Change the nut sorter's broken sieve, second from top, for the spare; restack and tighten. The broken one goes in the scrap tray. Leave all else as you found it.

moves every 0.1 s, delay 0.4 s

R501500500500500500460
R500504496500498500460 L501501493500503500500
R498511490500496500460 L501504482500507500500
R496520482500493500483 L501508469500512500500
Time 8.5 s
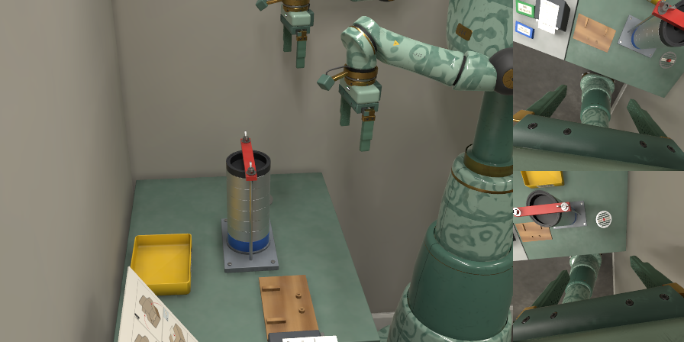C532 R526646630500600500478500598110e588605663 L555659546501600500478501598110e624613529

R494527475500490500500 L501511458500517500500
R493531471500488501500 L502512453500519500500
R493533470500488501500 L502513452500519501500
R493533471500488501500 L502513452500519501500
R494532472499488501500 L502512453500519500500
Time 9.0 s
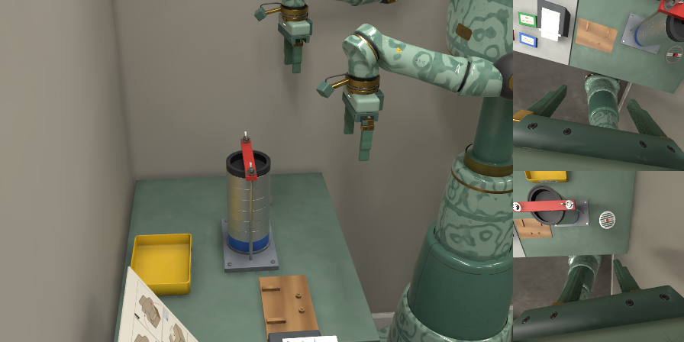C532 R525653625501600500471500596053e587606660 L555662537501600499491501600110e624614524

R494527476499489501500 L502510459500517500500
R495520481500492501500 L502508468500513500500
R498511489500496501500 L502505481500508500500
R500504496 L501501493
hold
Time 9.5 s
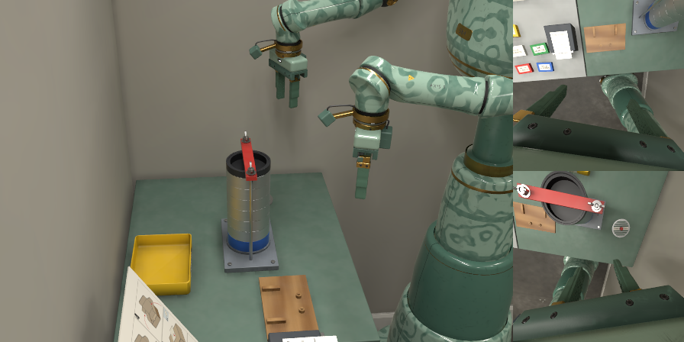C532 R520671609501600500449500586053e581603645 L555669509500600500528500596110e627611502

hold
hold
hold
L500500500 B500501499
B503505493
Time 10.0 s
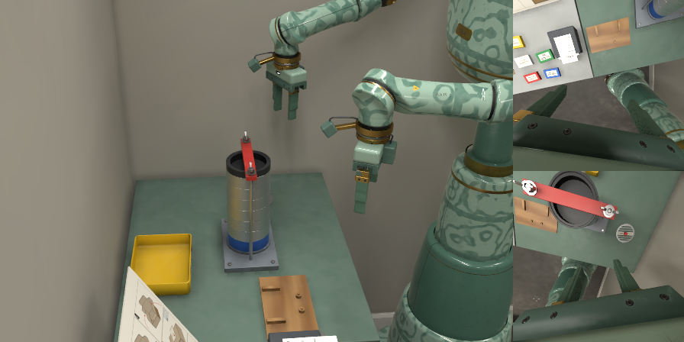C532 R520674606500600500446500584053e580602642 L556670505500600500535500594110e627610499

B508514483
B514523472
B519531463
B524537455
B526541449
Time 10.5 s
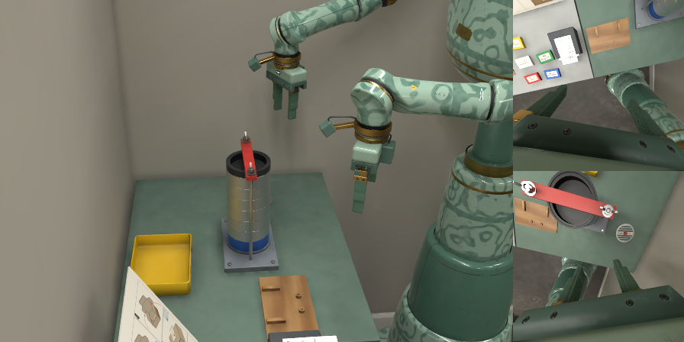C532 R520674607500600500448500586053e581602641 L553670505500600499537500593110e624610497

B527543446
B527543447
B526540450
R500500500 B523536456
B519530463
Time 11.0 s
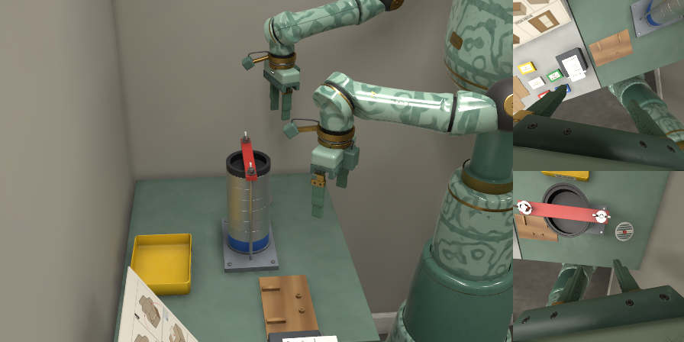C532 R516674606500600500461500592053e582602632 L534671500500600500550500587110e607610484

B514522473
B508513484
hold
hold
hold
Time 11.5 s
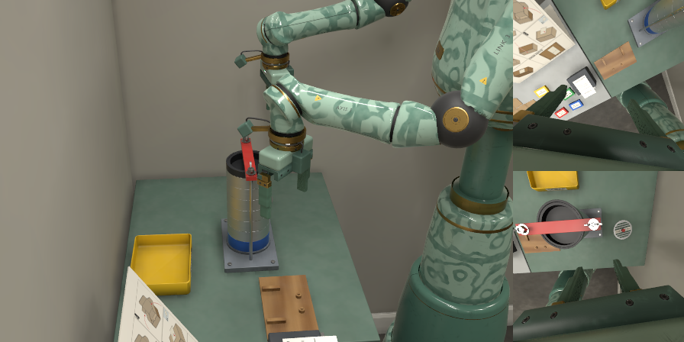C532 R512674606500600500478500597053e582602620 L512671498500600500564500577110e578610470

hold
hold
hold
hold
hold
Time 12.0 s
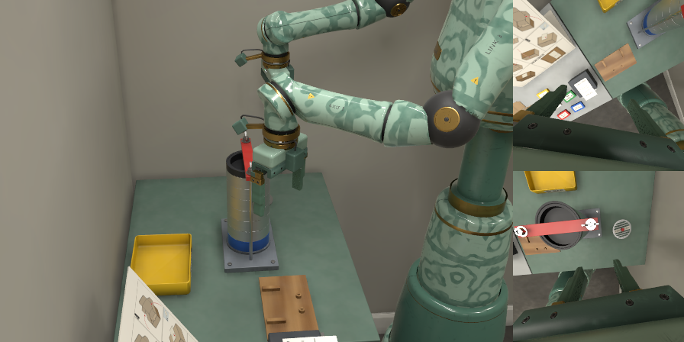C532 R513674607500600500479500598053e582602619 L512670499500600500565500576110e577610470

Re501503501 Le500503500
R500499500 L500499500
Re501507502 Le500506499
Re501509502 L500499500e500508499
Re502510502 Le500509499
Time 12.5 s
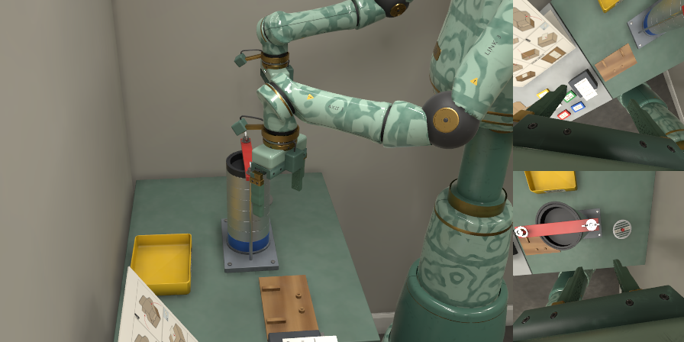C532 R513674607500600500479500598053e582603619 L511670499500600500565500576110e577610469

R501499500e501510502 Le500509499
Re501511502 Le500510499
Re501512502 Le500511499
Re501513503 Le499512500
Re501514503 Le499513500
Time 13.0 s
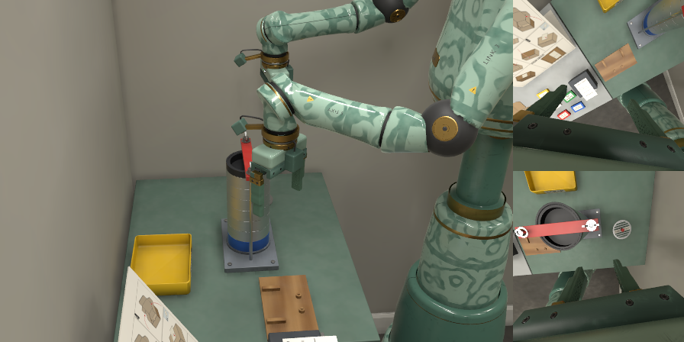C532 R513674607500600500479500598053e583607620 L511670499500600500565500576110e577614469

Re501515502 L501499500e499514500
R501499500e500516502 Le498515500
Re500517502 Le498516500
Re499517502 Le497517501
Re499517501 Le497517501
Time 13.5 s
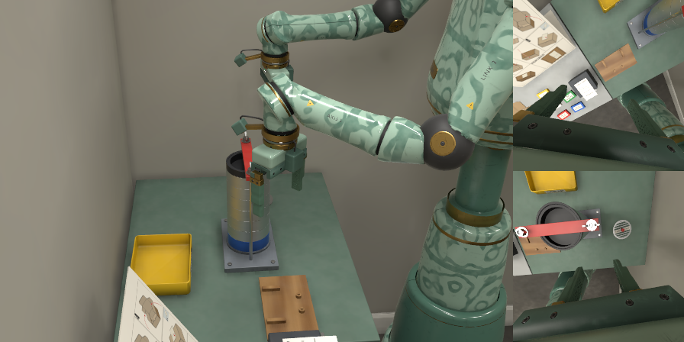C532 R513674607500600500479500598053e583614622 L511670499500600500565500576110e577621469

Re498518501 Le496518501
Re498519501 Le495518501
Re497519501 Le495518500
Re497519500 Le494517499
R500499500e496519500 Le493517498
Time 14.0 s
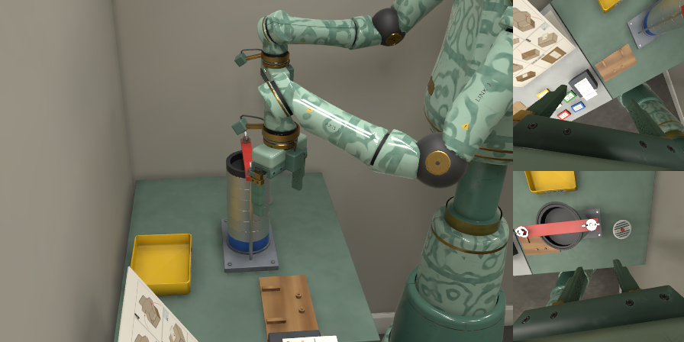C532 R513674607500600500479500598053e583624623 L511670499500600500565500576110e575630469

Re496519500 Le491516495
Re495519500 Le490513491
Re495518500 Le488510487
R501500500e495518500 L501500499500501500500e487507483
Re494517501 Le486504480
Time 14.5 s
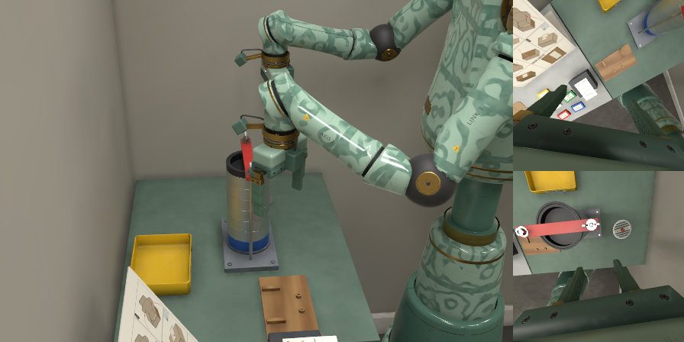C532 R513674607500600500479500598053e581634623 L511670499500600500565500576110e572639468

Re493516503 L501499500500500500500e485502480
Re492514507 Le484501481
Re491511512 L500500500e485500482
R500499500500500500500e491507517 Le486500484
Re490504520 L501500500e487500487
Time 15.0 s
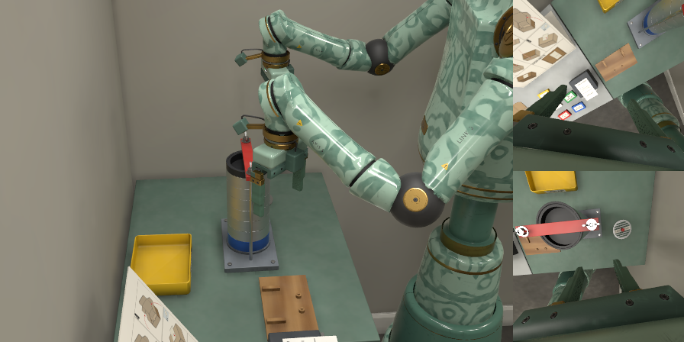C532 R513674607500600500479500598053e579643624 L511670499500600500565500576110e565643459

Re490503520 Le488501488
Re490502520 Le488501489
Re490501519 Le488500490
Re491501517 L501500500e489500491
Re491501515 L501500499e490500492
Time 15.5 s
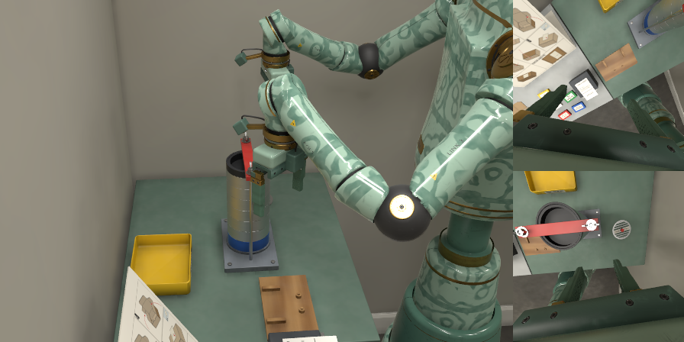C532 R513674607500600501479499598053e574647632 L511670499500600500565500576110e557643451

Re492501514 Le490501493
R501500500e492501513 L501500500500500499500e490501494
Re492501512 Le490501494
Re492501511 Le491501494
Re492501510 Le491501495
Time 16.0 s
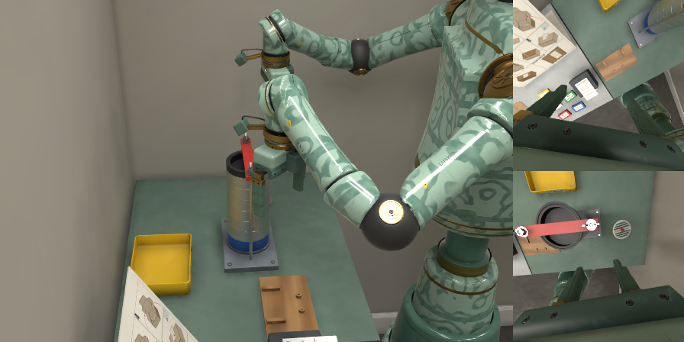C532 R513674607500600500479500598053e570648640 L511670499500600500565500576110e553644447

Re493501509 Le492501495
Re493501508 Le492502496
Re493501508 L500500499e493502496
Re494501507 Le493502497
R500500501e495501506 Le494501497
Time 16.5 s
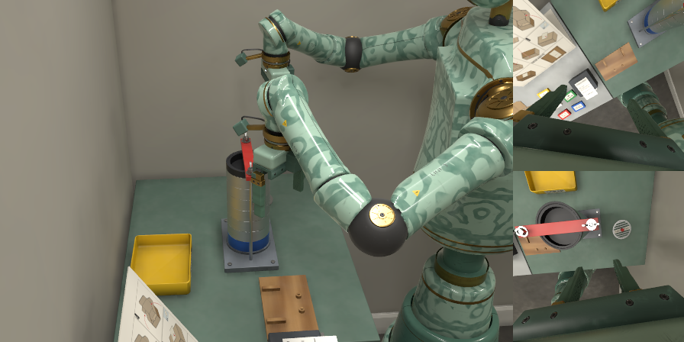C532 R513674607500600500479500598053e565648647 L511670499500600500565500576110e547644444

Re496501504 L501500500e495501498
R501501500e496502503 Le496501499
Re497501503 Le496501499
Re497501503 Le497501499
Re497501502 Le497501499
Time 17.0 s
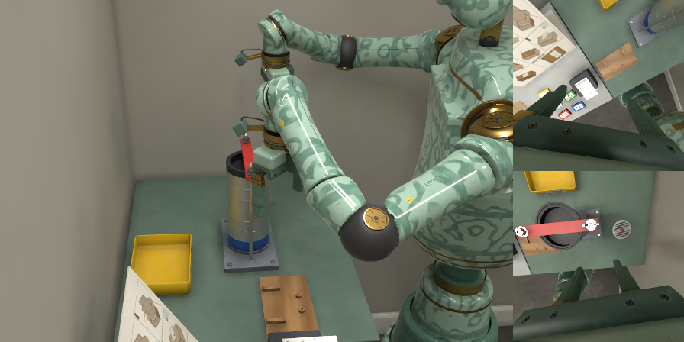C532 R513674607500600500479500598053e562649650 L511670499500600500565500576110e544645442

hold
Re498501501 Le498501500
Re498501501 Le498501500
hold
R500500500e499500501 L500501500e499501500
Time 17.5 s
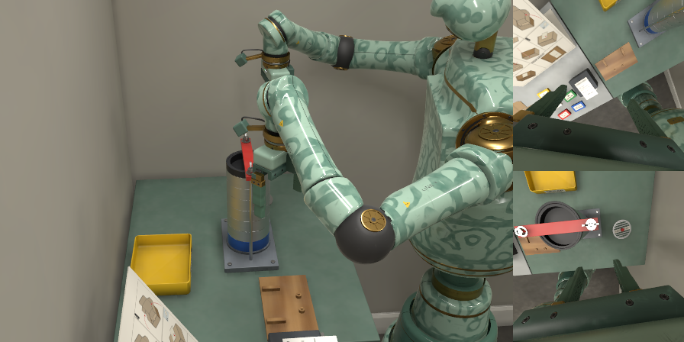C532 R513674607500600500479500598053e561649651 L511670499500600500565500576110e542645441

Le499501500
hold
hold
R492505498500502500500
R482512495500504500500e492505487
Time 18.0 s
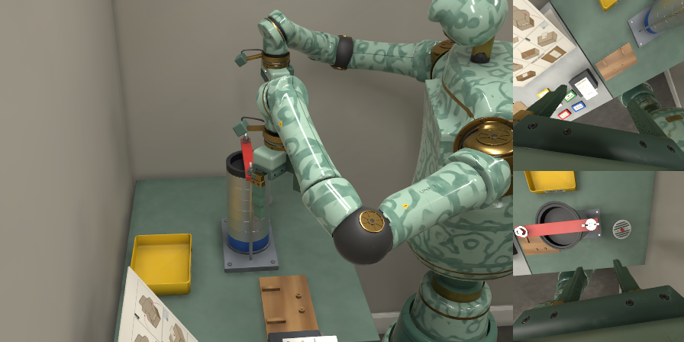C532 R513674607500600500479500598053e560649652 L511670499500600500565500576110e542646441

R471519492500506500500e488505481 L500500499
R465521491500508500500e486504477
R469519492500507500500e488503479
R478513495500505501500e491501484
R489507498e496501492
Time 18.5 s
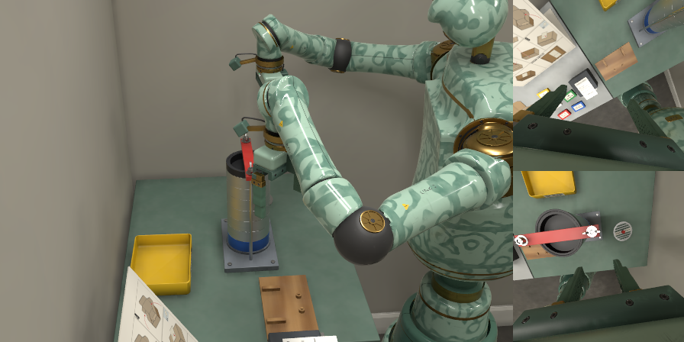C532 R506679605500600500484500599053e557651648 L511670499500600500565500576110e541646441

R496502499500501501500
hold
hold
R500506501
R499513501
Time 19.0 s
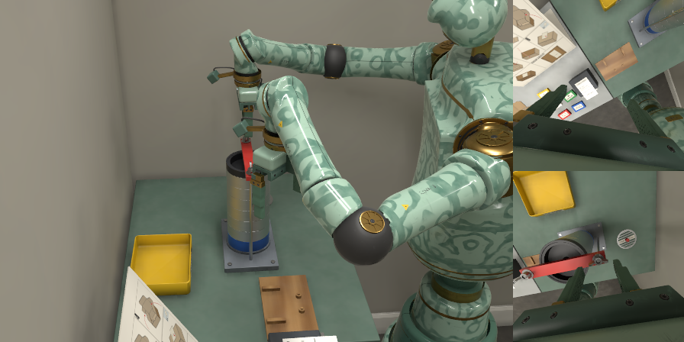C532 R496685603501600500492500600053e553651640 L511670499500600500565500576110e542646441

R499515501
R499513500
R500507500
R500502500
hold
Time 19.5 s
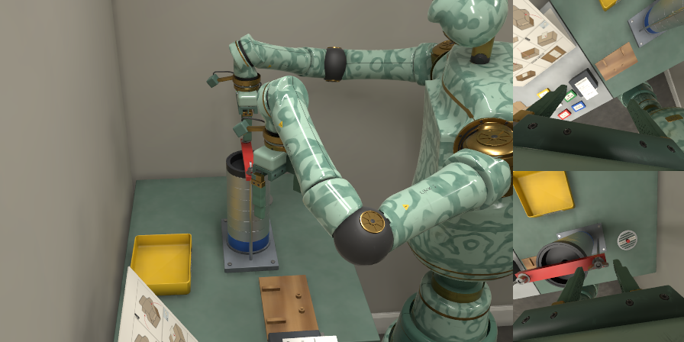C532 R495689603500600500492500600053e553654640 L511670499500600500565500576110e542646441

R501500500500500500460
R501500500500500500460
R501500500500500500462
hold
R500500500500497500500
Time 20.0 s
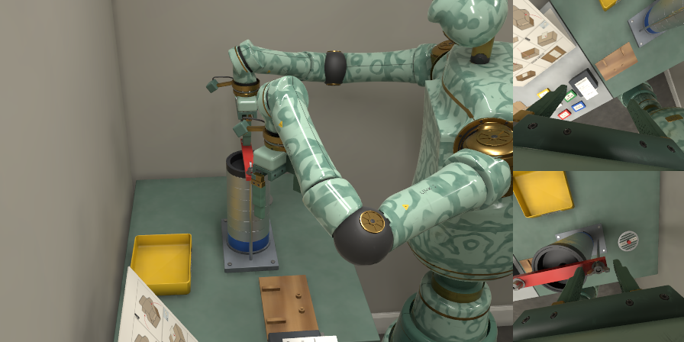C532 R495691603500600500492500600038e554656640 L511670499500600500565500576110e542646441

R500500500500478500500
R500500500500456500500
R500500500501445500500e500502499
R500500500501444500500
R500500500501444500500e500501500
R500500500500444501500e501499503
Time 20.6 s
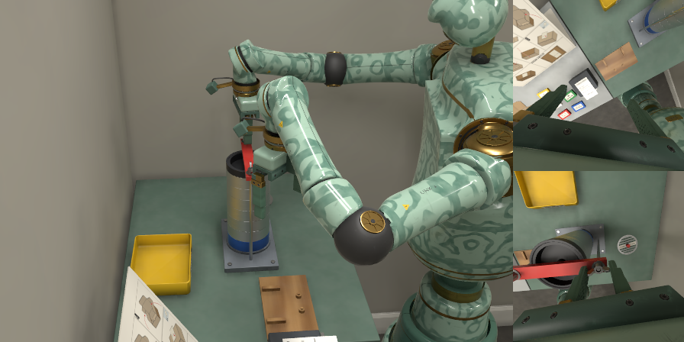C532 R495691603500600500462500592037e554657639 L511670499500600500565500576110e542646441

R500500500500444501500e501499502
R500500501501447500515
R500500501501466500500
R500500500500487501500
hold
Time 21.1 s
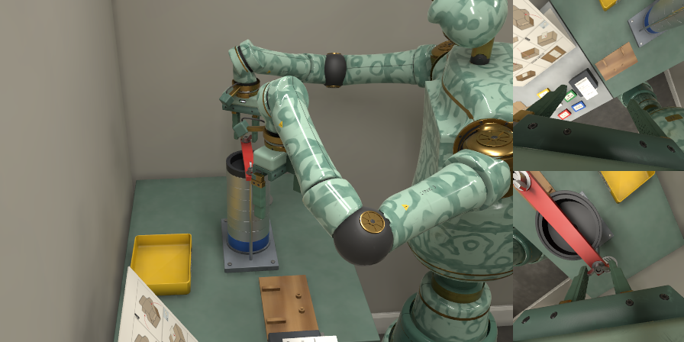C532 R495691603500600499401500515037e554657639 L511670499500600500565500576110e541646441

hold
hold
hold
R500499509
R501498517
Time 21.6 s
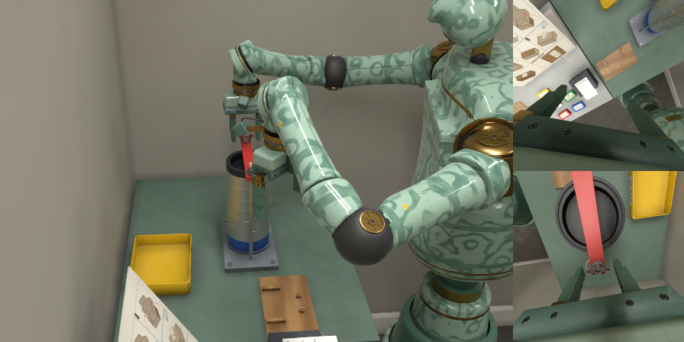C532 R495691603500600500401500485052e554658639 L511670499500600500565500576110e541646441

R507498516
R514499507500501500500
R511499489500504500500
R505499473500508500500
R508499469500510499500
R517499474500511499500
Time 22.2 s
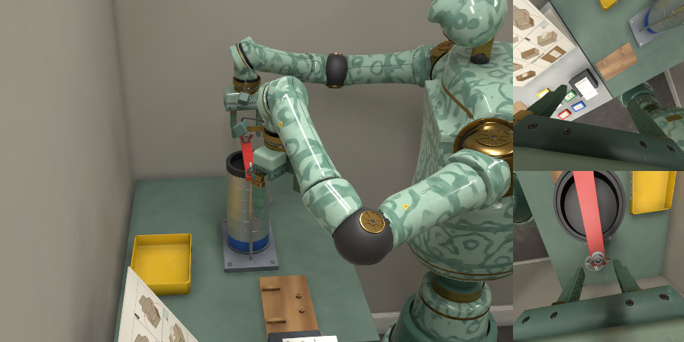C532 R496691608499600500401499485052e556658644 L511670499500600500565500576110e541646441

R523499492500511500500
R523499510499510500500
R513499522499510500500
R501500527500511499500
R488500521500511499500
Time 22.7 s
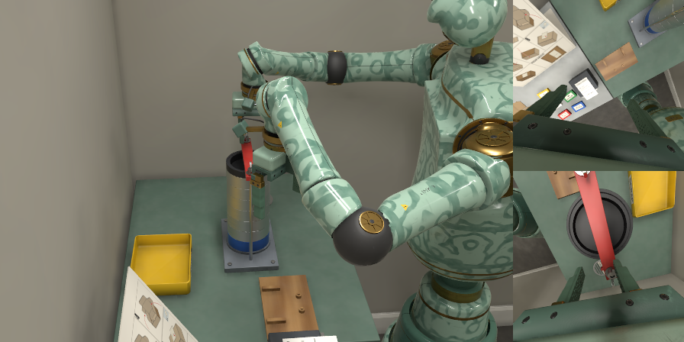C532 R502690597500600501400500501053e556655644 L511671499500600500565500576110e541646441

R479499509500511500500
R477499492500511500500
R480499477501511500500e484498474
R492499469500510501500
R504499469500510501500
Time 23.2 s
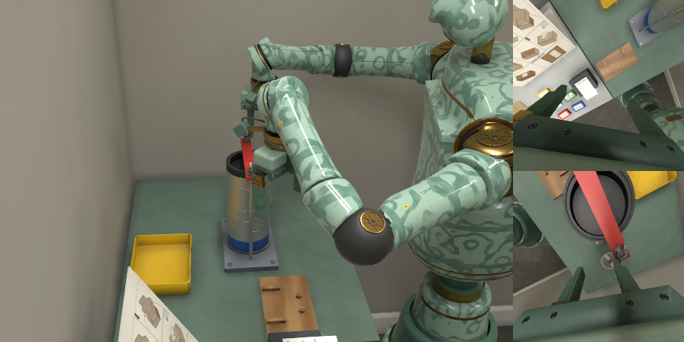C532 R504690607500600499402500520052e558654649 L512670499500600500565500576110e542646441

R516499481500510501500
R523499495500510500500
R522499511499510500500
R515499523500511500500
R501499525500511500500
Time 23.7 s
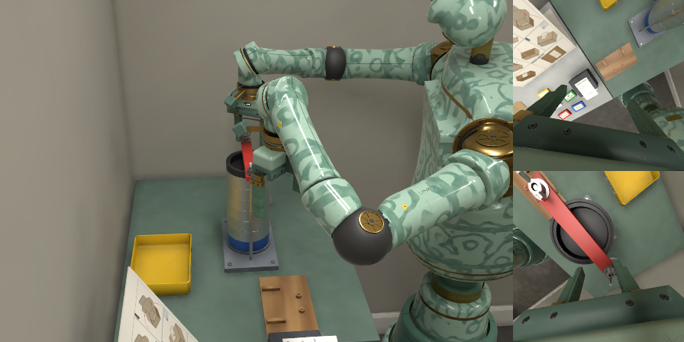C532 R499690596500600501408500539053e553652641 L511671499500600500565500576110e541646441

R488499520500511499500
R477499505500511499500
R472499491500511500500e485500475 L500500500
R478500478500510501500
R489500471500510501500
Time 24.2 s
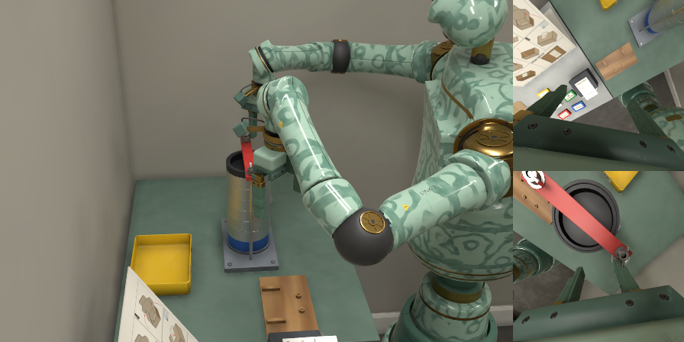C532 R506690602499600500416499554052e558651649 L511670499500600500565500576110e541646441

R504499474500510501500
R517498483500510501500
R525499498500510500500
R525499511499511500500
R514499521499511499500
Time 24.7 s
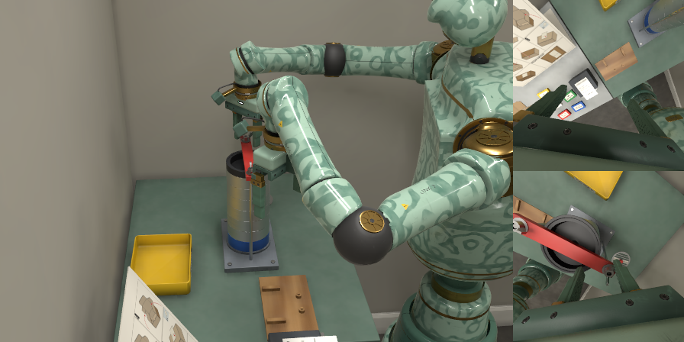C532 R495690595500600500430500571053e551649638 L511671499500600500565500576110e541646441

R501499524500510499500
R484500517500510499500
R473500506500511500500
R470500492501511500500
R475499481501511501500
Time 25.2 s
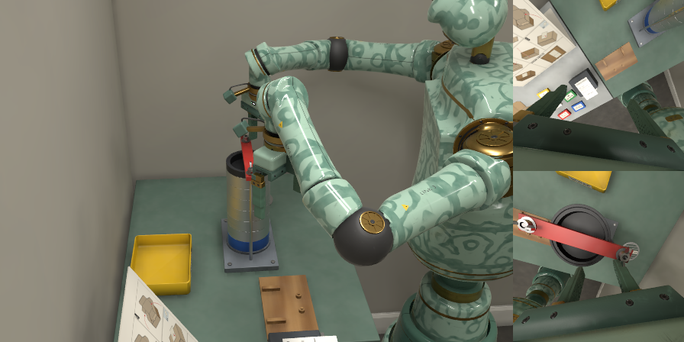C532 R504690597500600500443500582052e556647646 L512670499500600500565500576110e542646441

R490499475500510501500
R506499476500510501500
R520499486500510501500e503500507
R527499497500510500500e508502517
R523499511499511500500e511500523
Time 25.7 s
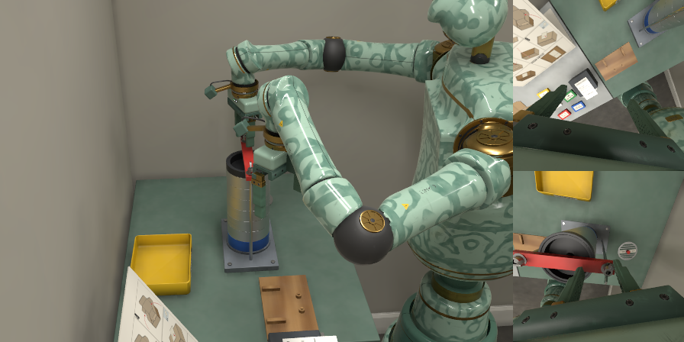C532 R492690596501600501463500593053e550645636 L511671499500600500565500576110e541646441

R513499520499511500500
R496499523500511500500
R481500519500511499500
R471499507500511499500
R469499495501510500500
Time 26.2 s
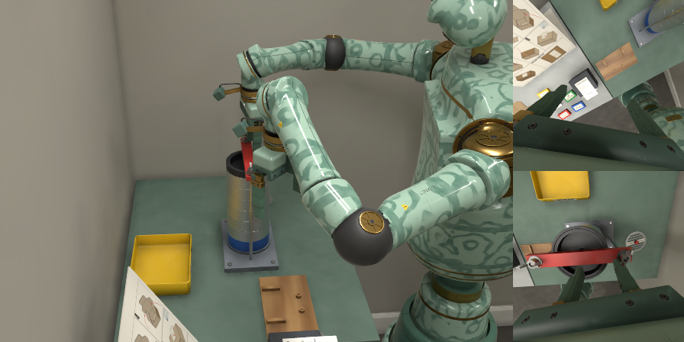C532 R501689594500600500481500598052e554645644 L511670499500600500565500576110e542646441

R477499484501510501500
R491499477500510501500
R509499479500510501500
R522499484500510501500
R527499498500511500500
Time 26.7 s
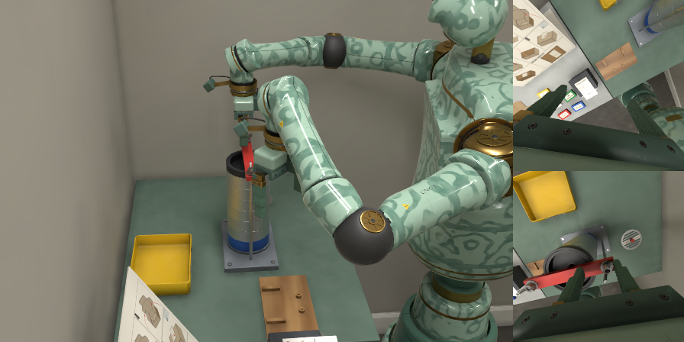C532 R490689598501600500500500600053e550643635 L511670499500600500565500576110e541646441

R524499510499511500500
R509499521499511500500
R496499525500510499500
R497500523500506499500
R503500517
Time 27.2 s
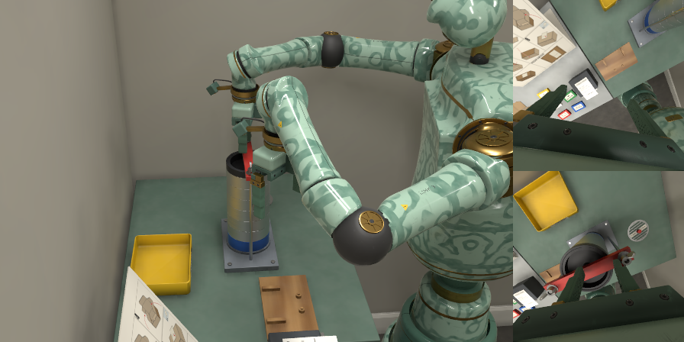C532 R497689592500600501520499598052e552641640 L511671499500600500565500576110e541646441

R499500511
R491499506
R490500502
hold
hold
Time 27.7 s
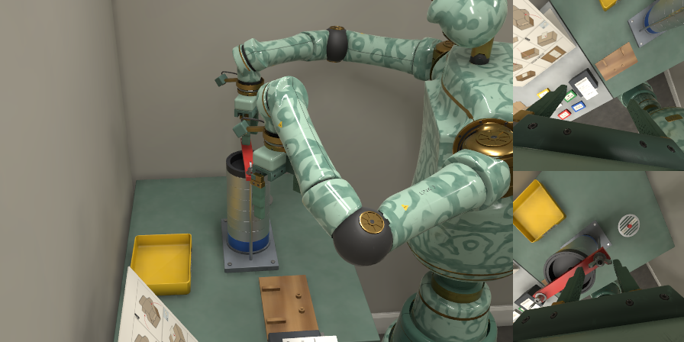C532 R498689602500600500531500595052e555641646 L511670499500600500565500576110e541646441

hold
hold
R500499500500502500500
R501499500500503500460
R501499500500503500460
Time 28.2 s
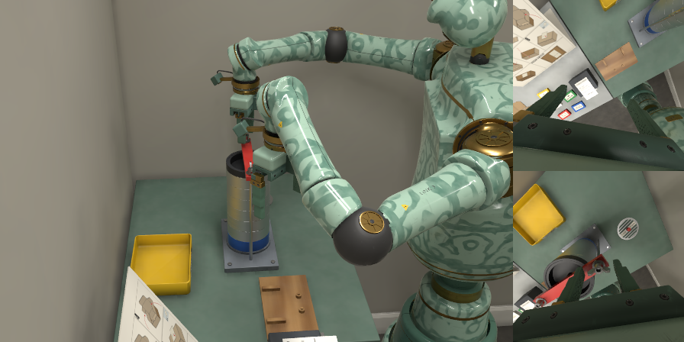C532 R495689603500600500530500595052e554641644 L511670499500600500565500576110e541646441

R501500500500501500460
R500500501500500500490
R500500501500496500490
R500500501500479500490
R500500500500460500500e500513498
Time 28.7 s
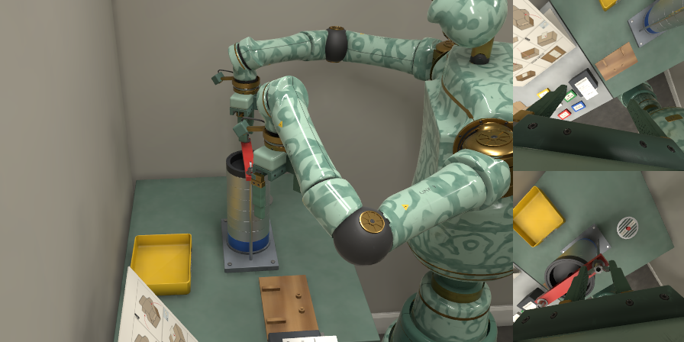C532 R495689603500600500533500594038e554640644 L511670499500600500565500576110e541646441

R500500500500451500500
R500500500500449500500
R500500500500448501500
R501500500500448500500
R501500500501449500500
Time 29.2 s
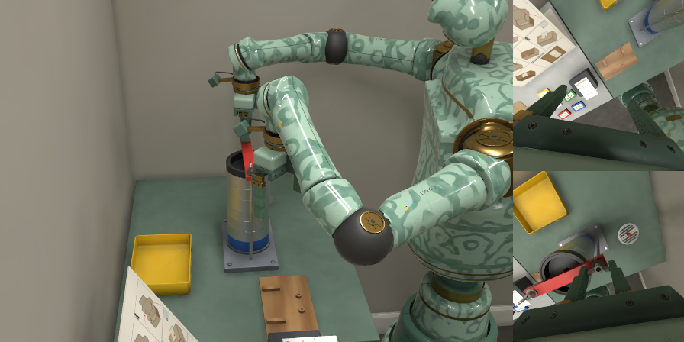C532 R495689603501600500495500600037e554644643 L511670499500600500565500576110e542646441

R500499500501453500500e500514495
R500497500500470500500
R501495500500488500500
R501495500
hold
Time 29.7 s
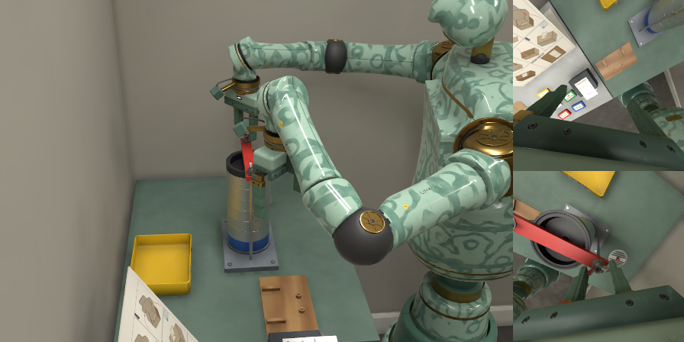C532 R495689603500600500422500563037e554649642 L511670499500600500565500576110e541646441

hold
hold
R505493493
R512488485
R521491472
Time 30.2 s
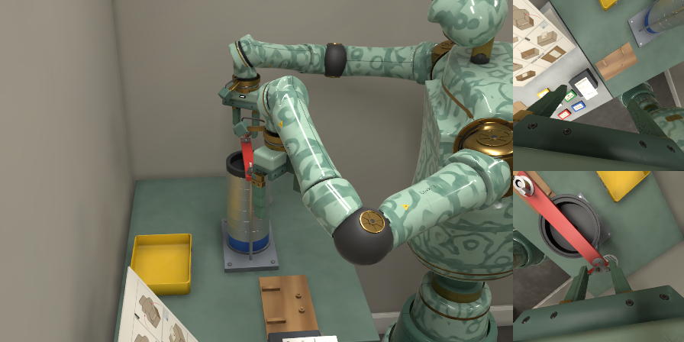C532 R495688603500600500408500539037e553651641 L511670499500600500565500576110e541646441

R528498462
R531505456
R531510455
R529514455
R527518456e493513479
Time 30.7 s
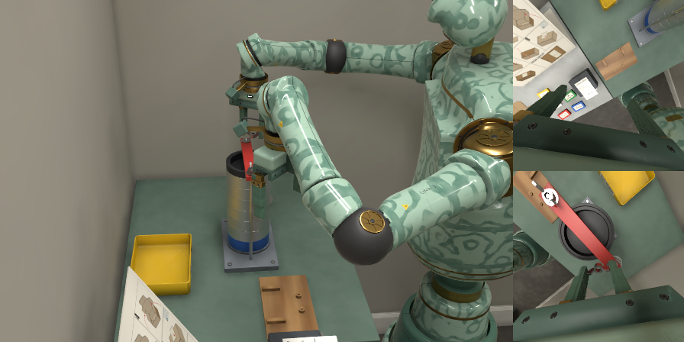C532 R502685593499600501408499539037e553647641 L511670499500600500565500576110e541646441

R525523457
R523527459
R519532461
R516537464
R511541467e503533473
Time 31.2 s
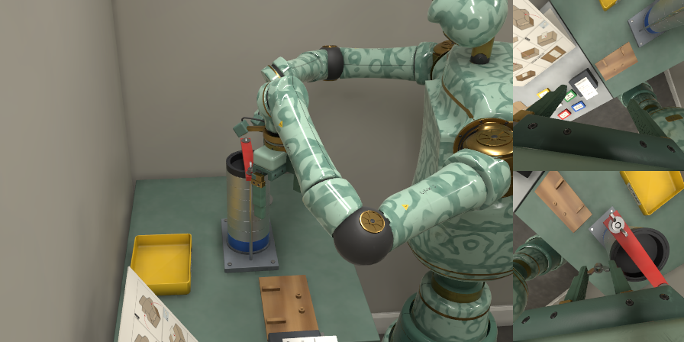C532 R517693569500600501408500539037e549652632 L511670499500600500565500576110e541646441

R507544470e507536473
R504546474e510536474
R502548476
R502549477
R502548477
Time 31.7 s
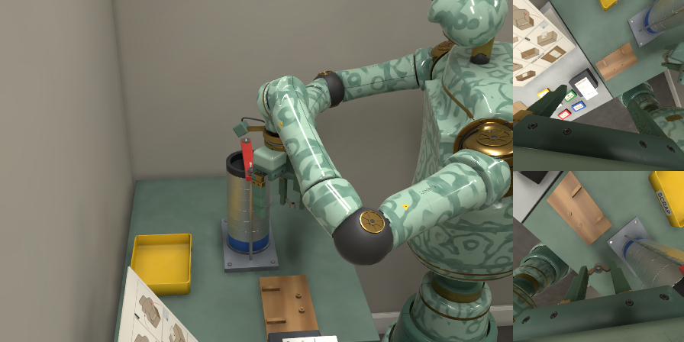C532 R524714550501600501408500539037e549666617 L511670499500600500565500576110e541646441

R503547475
R505543474
R506534478
R505523484
R503511491
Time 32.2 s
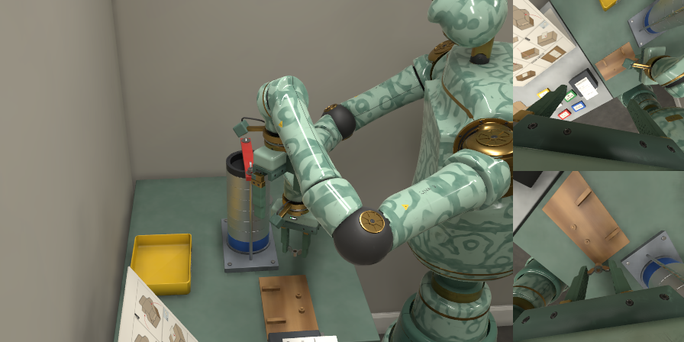C532 R525739537501600501408501539037e556681602 L511670499500600500565500576110e541646441

hold
hold
hold
hold
R500510502
